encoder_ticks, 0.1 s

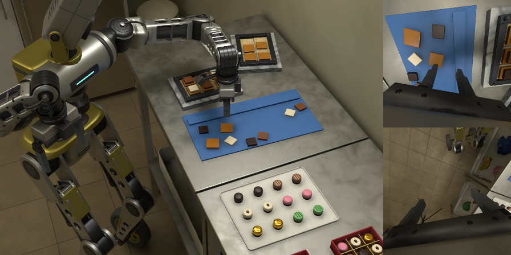R joints 149 60 -110 105 126 -113 48, 329 -289 315, 0 0 -100, 0 100 0, 110. L joints 65 60 -55 108 82 -106 78, 419 298 70, 0 0 -100, -57 82 0, 44. Torso joints 398. Base. Camera 1203 -876 1329, -45 57 -69, 81 59 -4
3739,2730,799,3243,3487,762,2589,110,2783,2730,1427,3273,2980,841,2931,44,398,0,0,2048

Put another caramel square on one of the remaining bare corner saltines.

3739,2729,800,3241,3488,761,2589,110,2859,2645,1335,3261,2988,854,3008,44,398,0,0,2048
